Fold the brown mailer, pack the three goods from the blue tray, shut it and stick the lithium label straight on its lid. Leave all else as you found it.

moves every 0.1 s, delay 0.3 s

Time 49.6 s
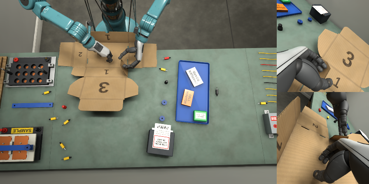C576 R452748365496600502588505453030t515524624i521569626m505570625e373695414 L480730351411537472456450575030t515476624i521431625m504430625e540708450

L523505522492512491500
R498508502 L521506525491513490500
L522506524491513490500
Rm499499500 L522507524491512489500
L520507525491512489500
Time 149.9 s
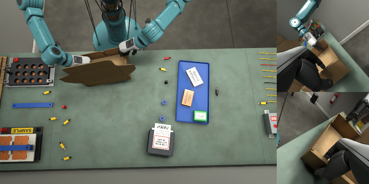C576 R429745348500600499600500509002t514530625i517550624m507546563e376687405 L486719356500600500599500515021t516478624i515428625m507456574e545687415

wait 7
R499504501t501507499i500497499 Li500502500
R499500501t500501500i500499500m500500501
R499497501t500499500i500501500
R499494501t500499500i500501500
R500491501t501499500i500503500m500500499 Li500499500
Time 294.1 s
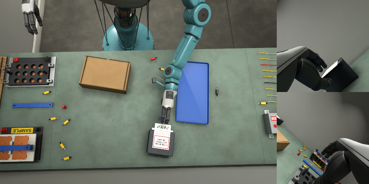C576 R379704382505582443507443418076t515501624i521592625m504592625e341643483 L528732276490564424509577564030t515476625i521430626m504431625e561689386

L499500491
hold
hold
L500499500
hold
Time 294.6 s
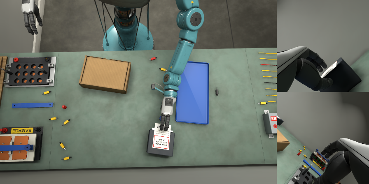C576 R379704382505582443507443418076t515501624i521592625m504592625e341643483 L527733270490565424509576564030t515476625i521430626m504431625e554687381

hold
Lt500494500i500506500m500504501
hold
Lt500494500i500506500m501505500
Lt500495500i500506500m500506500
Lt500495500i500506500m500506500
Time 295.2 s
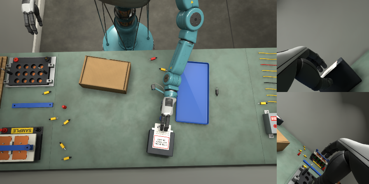C576 R379704382505582443507443418076t515501624i521592625m504592625e341643483 L527732270490565424509576564028t515475625i521432626m504432625e554687382

Lt500495500i500506500m500506500
Lt500495500i500507500m500506500
Lt500494500i500506500m500506500
Lt500494499i500507499m500506499
Lt500493499i500502499m500501499
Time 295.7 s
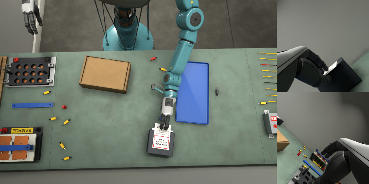C576 R379704382505582443507443418076t515501624i521592625m504592625e341643483 L527732270490564424509576564010t515466625i521441626m504440626e554687382

Lt500491497i499507498m500504498
L500501500500500500500i499507497
hold
Li500508497m501505498
L500501501t501493498
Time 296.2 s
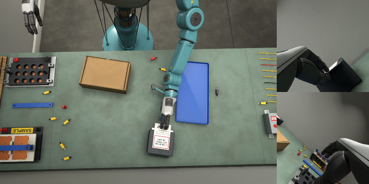C576 R379704383505582443507443418076t515501624i521592625m504592625e341643483 L527732270490564424509577564003t515463625i521445626m504444626e555687382

L500497502t501492498i499509497
L500493505t501492497m500505497
L501490509t501492497i499510496
L502487512t501490496i499510496m500504498
L502486512
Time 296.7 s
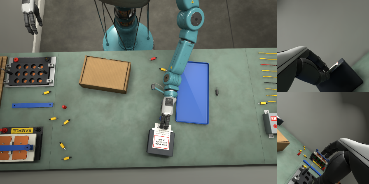C576 R379704382505582443507443418076t515501624i521592625m504592625e341643483 L527731270490564424508577563000t515460624i522446626m504446626e556687382

L502485513t501488496i499509496m500504499
L502484515
L502482516t502486495i499511496
L502480517t502486494i499511495m501505497
L502478516t502484494i499512495m501506497
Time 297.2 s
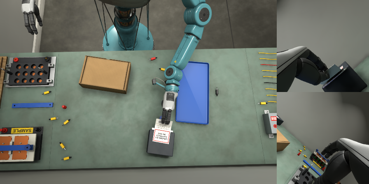C576 R379704382505582443507443418076t515501624i521592625m504592625e341643483 L528725275490564424508577564000t515459624i521449625m504447625e565687388

L502476516
L502480512t502482492i498513494
L501489506t502481492m500506497
L500497501t503480492i497514494m500507497
Lt503479491i497515493
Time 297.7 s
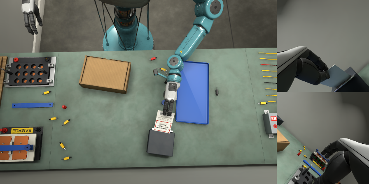C576 R379704382505582443507443418076t515501624i521592625m504592625e341643483 L529714284490564424508577564000t515459624i522450625m504448625e576683393

hold
R502500498501500499500t500497500i500503500m500503500 L500497500t504477490i498516492m501507496
R514503487504499495500t500491500i500509500m500509500 L500479500t503476489m501508495
R528506475508499491500t501487499i500510500m500514500 L499460501t503475488i494515492e515476495
R536507468511498488500i500508499 L493457506499500500500e514476495
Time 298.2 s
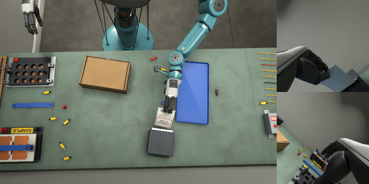C576 R379704382505582443507443418076t515501624i521592625m504592625e340643483 L529711285490564424509577564000t516459624i525451625m504448625e578681394

R537507467512498488500i500505499e499503445 L484468513t504473487i495517491m500509495
R536507468512498488500e503501446 L473482522498501500500
R536508469511499488500t500499500e507500446 L466492528496501501500t505472486i496519490m500510495
R536508468511499488500e512498445 L461500532495500501500
R536508468511498488500e515498449 L459502534495500501500t506470484i497520489m500511494
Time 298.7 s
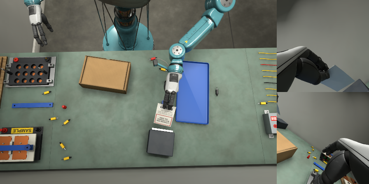C576 R392707371520587455501454411096t515488623i521604625m504606626e339644462 L526696288490564424508577563000t515459624i523450625m505448625e583673392

R536507468511498487500e519498451 L458503535496501501500
R534507471510499488500 L458503535496501501500t506469483i498522488
R522504481507499493500 L459503534496500500500
L458503534495500500500t507467482i498523487m502511494
L458502535495501501500e472524503
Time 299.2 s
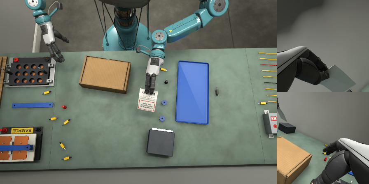C576 R412712355540588475496474404096t515487623i521606624m504607625e345644435 L507694304488558419508582557000t515458623i521450625m503448625e578681394

R499500501 L458502535496501501500e470522503
L459503534496501501500e468522505
L459504534496501500500e465523508
L458504534496500500500e463521509
L458503534496500501500e462519509
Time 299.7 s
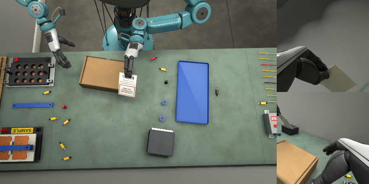C576 R418713351546587480495480402096t515487623i521606624m504607625e349643428 L483695324487551415507586550000t515458623i521450625m505448625e561696396

L458502534495501501500
L461503532496501500500
L475502521
L491501508499500500500
L500500500
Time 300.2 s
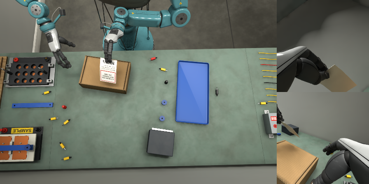C576 R418713351546587480495480402096t515487623i521606624m504607625e349643428 L463696339486544411507590544000t515458623i521450625m505448625e545705400

hold
hold
R517513498 L498514497500499500500
R534525495 L496529495500498500500
R543531493e525532472 L495536494500497500500e489503504
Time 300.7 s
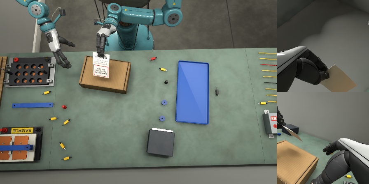C576 R418713351546587480495480402096t515487623i521606624m504607625e349643428 L457697345486542410507591541000t515458623i521450625m505448625e539707403

R540528493e526528475 L495534494500497500500e488502503
R526517496e518519485 L497528497e490502503
R510507499e507508495 L499521500501499500500e495502504
Re500501500 L500517503
L501515505
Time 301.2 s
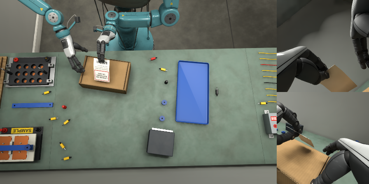C576 R433723348546587481495480402096t515488623i521606624m504607625e358654418 L455709342490542410505591541000t515458623i521450625m505448625e535708404

L501514507502500500500
L501513508503500500500
L501513508505500500500
L501513507507500499500
L501512505510500499500
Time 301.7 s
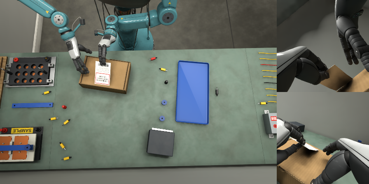C576 R436725348546587480495480402096t515488623i521606624m504607625e360657417 L455719344490543410505590543000t515458623i521450625m505448625e533709407

L501512504511500499500
L501508503508500499500t508467482i498524487m500512494
hold
hold
hold
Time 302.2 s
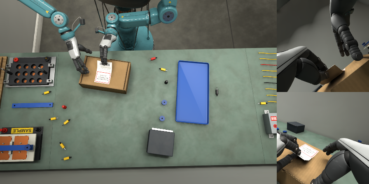C576 R436725348546587480495480402096t515488623i521606624m504607625e360656417 L456726347491555417506583555000t515458623i521450625m505448625e534710410

hold
hold
hold
L501500499
hold
hold
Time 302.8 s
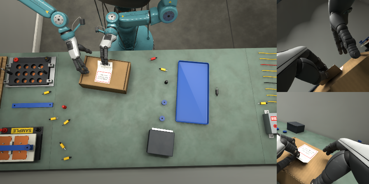C576 R435725348546587480495480402096t515488623i521606624m504607625e360656417 L456727348491558419506582557000t515458623i521450625m503448625e534711410

hold
R513502498
R526505496
R533507495e523510482
R531507495e523509483
R522508495e518509489
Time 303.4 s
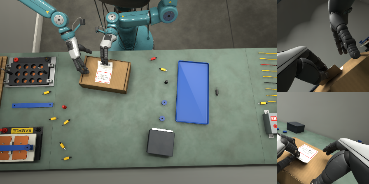C576 R437725348546587480495480402096t515488623i521606624m504607625e361657416 L456727348491557419506582557000t515458623i521450625m503448625e535710410

R512510496e512510495
R504511496e507509498
R500511497e504508500
R499508499e502505500
R500504500m499499500 L500500500
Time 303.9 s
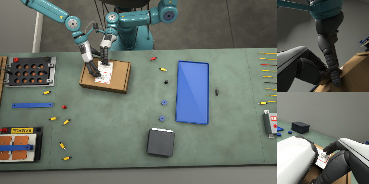C576 R450730345546587480495480402096t515488623i521606624m504607625e371663409 L456727348491557419506582557000t515458623i521450625m503448625e535710410

hold
Rt499501500
hold
Rm498499501 Lt504482493i499513494m501506497
Rt499501500 L500499499t499500500i500501500m500501500
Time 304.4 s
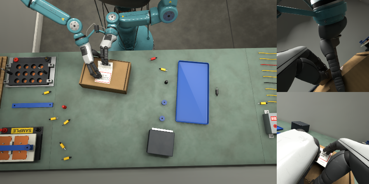C576 R450732344546586479495479402096t516487623i521606624m505607625e372664409 L456727348491557419506582557000t515458623i521450625m503448625e535710410

L500498498t500501500i499499500m500499500
Rm498498501 L499498498t500501500i499498500m500498500
L500498497t500501499i500498499m500497499
L500498498t500502500i500497500m500497500
Rm498498501 L500498498t500509500i500489500m500491500
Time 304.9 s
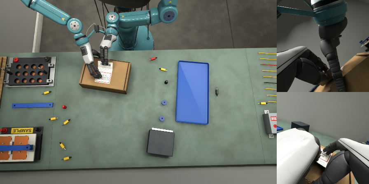C576 R450732344546586479495479402096t515488623i521606624m505607625e372664409 L456726347491557419506582557000t515461624i521449625m503447625e535710410

L499498498t500512500i500489500m501491500
L499498497t501513500i500491500
Lt501510500
Rt500501500 L500499500t502507500
Rm498497500 L501500503
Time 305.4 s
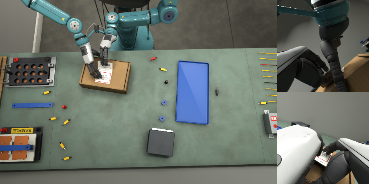C576 R450732344546586479495479402096t515488623i521606624m504607625e372664409 L456725347491557419506582557012t514468624i521440625m503439625e535710410

L501500506
Rt501502500 L500499508t501499500
Rt501503500 L500499509t500497500
Rt501505501m497499501 L500499510t500495500
L501499509t500495500
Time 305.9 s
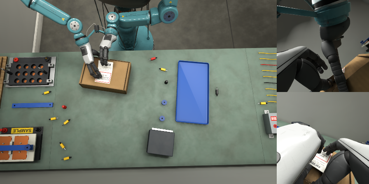C576 R450732344546586479495479402096t515488622i521606624m504606625e372664409 L457725347492557419506582557027t516479624i521436625m504436625e535710410

Lt500495500
Rm497500501 Lt499495500m500499501
hold
Rm497500501 Lt499496499
Rm497500501 Lt499497499
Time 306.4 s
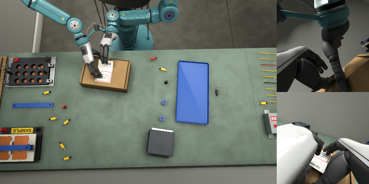C576 R450732345546586479496479402096t515487622i521606624m504605625e371664409 L457725349491557418506582557023t516475625i521436625m504436625e535711411

hold
hold
Lt500501500
hold
Rm497497501
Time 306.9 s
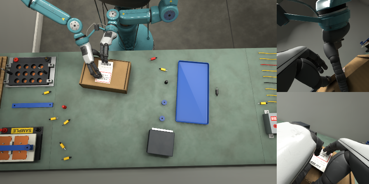C576 R450732344546586479496479402096t516490623i521606624m504608625e372664409 L457725350491557419506582557019t515470624i521436625m504435626e536711412

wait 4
Rm497496500
hold
hold
hold
Rm498495501
hold
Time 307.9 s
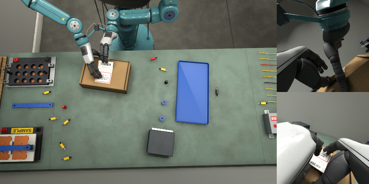C576 R450732344546586479496479402096t516490623i521606624m504608625e372664409 L457725350491557419506582557020t515471624i521436625m504435626e536711412

hold
hold
hold
Rm498494501
Rm498494502
hold
hold
Rm498494501
hold
Rm498493501
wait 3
L501495501501501501500e504498496
L503490501502502501500
L506491494506506503500
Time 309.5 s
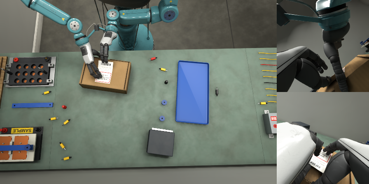C576 R450732344546586479496479402096t516490623i521606624m504607625e372664409 L457725350491557419506582557020t515471624i521436625m504435626e536711412

Rm498493501 L508495485510510506500
L509497479512512507500
L509498477512512507500
L507499473510511506500
Rm498493501 L504500468508508505500
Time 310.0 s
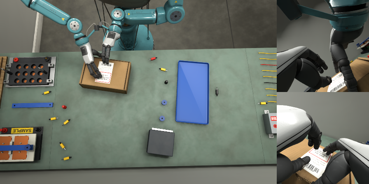C576 R450732344546586479496479402096t516490623i521606624m504607625e372664409 L459721346477566428508575566020t515471624i521436625m504435626e546707406

L499504459505505503500e502487477
L494506454e491490477
Rt500503500 L495509464e488494485
L497511480e491499494
L499513493e494502500
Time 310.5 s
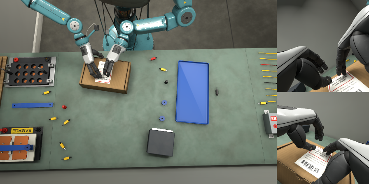C576 R450732344546586479495479402096t516490623i521606624m504607625e372664409 L460722331464572440512567573020t515471624i521436625m504435626e552702398

Rt499503501 L499512499e496503503
L501508507e500503505
Rt499503501 L503505514e504503507
L503503518
L503502519
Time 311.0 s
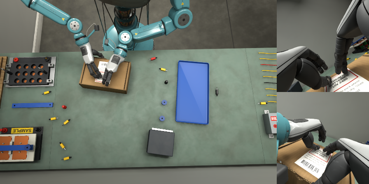C576 R450732344546586479495478402096t516489622i521606624m504606625e372664409 L459728324464572440512567573017t516468623i521436625m504435626e548701395

L503502520t499505502
L503502520t499506502
L503502520
Rm499492502 L503502519t499507502
L503502519t499508501
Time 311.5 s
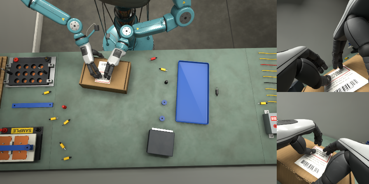C576 R450732344546586479495479402096t515489622i521606624m504606625e372664409 L461728333464571440512567573016t516467624i521436625m504435626e551703400

L503502519t499508501e505502507
L503502519e505502507
L503502518e505502507
L502502512t499507501
Rm498493501 L501502505
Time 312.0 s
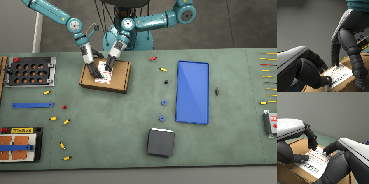C576 R450732344546586479495478402096t515489622i521606624m504606626e372664409 L462728343464571440512567573019t515470624i521436625m504435626e554704404

Lt499507501
hold
Lt499507501
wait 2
R497492503 L502488501t499511501i500496500m500497500
R494480506 L507475503t499518500i500490500m500491499
R490471507m500499500 L521468505t500517499i500486500m500486499
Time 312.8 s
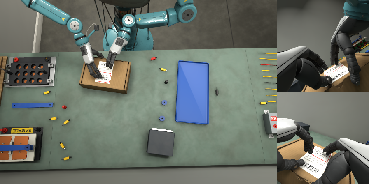C576 R450732344546586479495479402096t515489622i521606624m504606626e372664409 L463728346464571440512567573019t515470624i521436625m504435626e555704406

R486472509t500499500m501505499e482475507 L536471508t501513499i500483500m500483500e536482501
R475475513t500496500m501506499e475475515 L547475510t501506499e546474504
R464477516e469476525 L551477510t501501500e550467506
R458479519e466478532 L552477510i500498500e552460508
R457479519m501501500e468478536 L549478509e547456508
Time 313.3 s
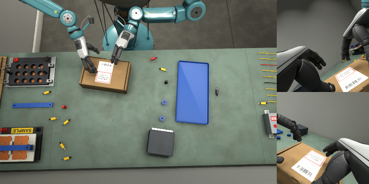C576 R445721348546587480495480402096t515491623i521606624m503603626e366657411 L473715349464572440512567573056t515491624i521419625m504419625e564700406

R458480519e471478538 L532486506
R461481518e476480538
R475488512e486487525
R490495504e495493509
hold
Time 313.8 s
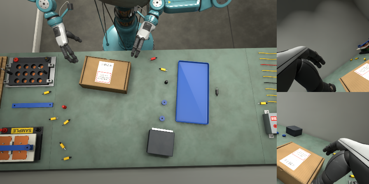C576 R424710357546587480495480402096t515488623i521606624m504606626e350645427 L495706353464572440512567573060t515491624i521416625m504415625e588681409

hold
hold
hold
hold
L500501501
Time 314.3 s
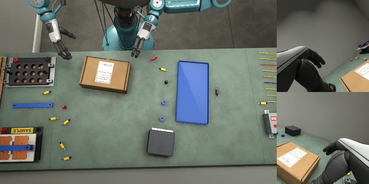C576 R420708359546587480495480402096t515488623i521606624m504606626e346641433 L495706353464572440512567573060t515491624i521416625m504415625e588681409

hold
hold
hold
hold
hold
hold
